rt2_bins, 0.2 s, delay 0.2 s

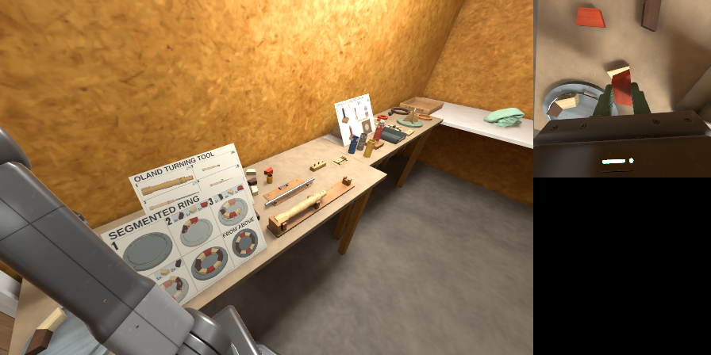R 555 188 123, 0 0 -100, 47 -88 0, 27. Base. Camera -100 -52 689, 63 -49 -60, -61 -79 0

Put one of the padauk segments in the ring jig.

0 113 135 128 128 128 157 255 128 128 128
